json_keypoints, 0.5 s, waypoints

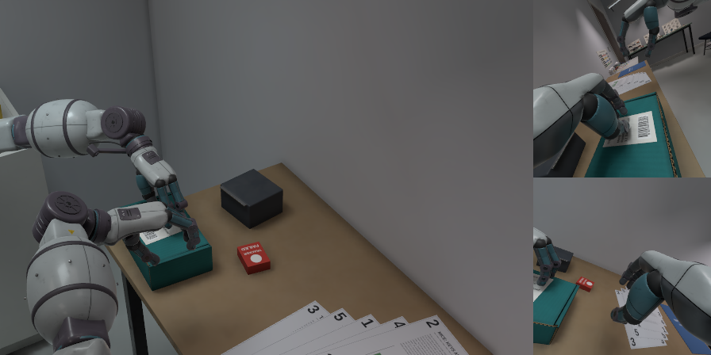R 706 -215 199, 44 -4 -90, 87 -24 43, 60, tips 22 18 154, 30 98 155, 6 98 155. L 786 -13 103, -3 -40 -92, -24 89 -38, 14, tips 22 -41 153, 30 -75 155, 5 -76 154. Base. Camera 243 -1318 1235, 43 68 -59, 85 -53 0
{"right": {"points": [653.5, -210.1, 307.2, 671.2, -205.3, 182.1, 740.6, -224.0, 216.6], "thumb": [21.6, 18.1, 153.6], "index": [29.8, 98.0, 154.7], "middle": [5.9, 98.4, 154.7]}, "left": {"points": [788.6, 34.8, 212.4, 781.5, 1.6, 96.1, 789.6, -28.5, 109.1], "thumb": [22.0, -41.3, 152.7], "index": [29.7, -75.2, 154.6], "middle": [5.5, -75.6, 154.3]}, "base": [0.0, 0.0, 0.000]}

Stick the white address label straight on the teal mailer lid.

{"right": {"points": [653.7, -209.4, 306.9, 671.2, -204.5, 181.7, 741.0, -223.4, 216.3], "thumb": [21.8, 17.8, 153.6], "index": [29.7, 98.2, 154.7], "middle": [5.9, 98.6, 154.8]}, "left": {"points": [742.5, 38.7, 202.8, 735.4, 5.9, 86.3, 743.8, -25.2, 99.8], "thumb": [20.9, -40.0, 153.1], "index": [29.6, -75.5, 154.8], "middle": [5.5, -75.6, 154.4]}, "base": [0.0, 0.1, 0.000]}
